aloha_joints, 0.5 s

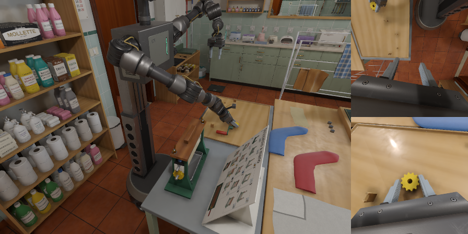R joints 60 -14 -118 50 -15 -34 -69, 590 165 863, 61 36 -71, 50 -86 0, 48. L joints 144 61 -131 139 -78 22 -120, 350 389 1231, 0 0 -100, -98 20 0, 54. Torso joints 905. Base. Camera 701 -940 1614, -38 74 -55, 90 44 -3
[2.522, 1.066, -2.278, 2.433, -1.361, 0.387, -2.088, 0.49, 1.047, -0.252, -2.057, 0.868, -0.259, -0.590, -1.200, 0.44, 0.905, 0.000, 0.000, 0.000]

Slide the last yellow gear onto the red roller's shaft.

[2.522, 1.066, -2.278, 2.433, -1.361, 0.387, -2.089, 0.49, 1.046, -0.254, -2.057, 0.864, -0.261, -0.588, -1.200, 0.32, 0.905, 0.000, 0.000, 0.000]
